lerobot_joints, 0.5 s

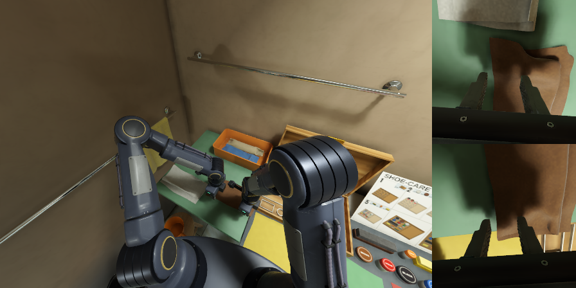R joints -54 49 -31 122 12 23 -56, 342 -45 40, 3 -1 -100, 96 -26 3, 36. L joints 20 51 43 120 -74 54 -29, 382 109 38, 3 -1 -100, 97 -26 3, 45. Torso joints 580. Base. Head 15 45. Camera 52 22 736, 68 18 -71, 26 -97 0
{"right_j1.pos": -54.2, "right_j2.pos": 49.4, "right_j3.pos": -31.0, "right_j4.pos": 122.2, "right_j5.pos": 12.1, "right_j6.pos": 22.6, "right_j7.pos": -55.6, "right_grip.pos": 33, "left_j1.pos": 19.5, "left_j2.pos": 50.9, "left_j3.pos": 42.6, "left_j4.pos": 119.9, "left_j5.pos": -74.1, "left_j6.pos": 54.4, "left_j7.pos": -28.8, "left_grip.pos": 41, "t1.pos": 579.6, "forward.pos": 0.0, "left.pos": 0.0, "turn_left.pos": 0.0, "pan.pos": 14.9, "tilt.pos": 45.1}

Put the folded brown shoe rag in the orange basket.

{"right_j1.pos": -54.1, "right_j2.pos": 52.4, "right_j3.pos": -30.0, "right_j4.pos": 123.3, "right_j5.pos": 12.6, "right_j6.pos": 17.2, "right_j7.pos": -54.8, "right_grip.pos": 30, "left_j1.pos": 19.0, "left_j2.pos": 52.4, "left_j3.pos": 39.9, "left_j4.pos": 121.5, "left_j5.pos": -80.4, "left_j6.pos": 50.9, "left_j7.pos": -24.2, "left_grip.pos": 41, "t1.pos": 579.7, "forward.pos": -0.2, "left.pos": 0.0, "turn_left.pos": 0.0, "pan.pos": 15.1, "tilt.pos": 45.0}
